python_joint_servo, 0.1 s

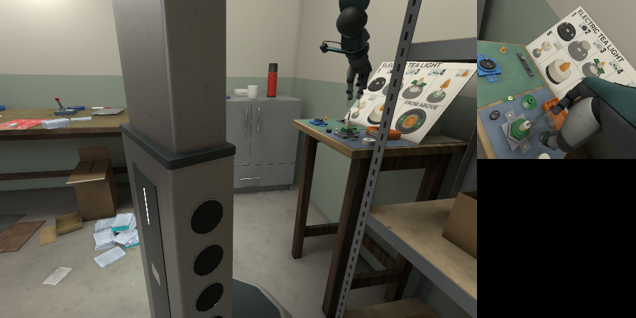R joints 3 68 109 -34 0, 554 -10 949, 0 0 -100, 100 -5 0, 20, tips 15 22 124, 15 71 125, 7 43 65. Torso joints 936. Base. Camera -270 -431 1034, 58 73 -36, 79 -61 2
arm.servo_j([0.051, 1.191, 1.909, -0.601, 0.000])
arm.gripper.move(0.020)
arm.move_thumb(0.015, 0.022, 0.124)
arm.move_index(0.015, 0.071, 0.125)
arm.move_middle(0.007, 0.043, 0.065)
torso.move(0.936)
base.move(0.000, 0.000, 0.000)

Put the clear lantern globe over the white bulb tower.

arm.servo_j([0.029, 1.215, 1.862, -0.582, -0.001])
arm.gripper.move(0.005)
arm.move_thumb(0.016, 0.032, 0.122)
arm.move_index(0.016, 0.062, 0.123)
arm.move_middle(0.007, 0.044, 0.064)
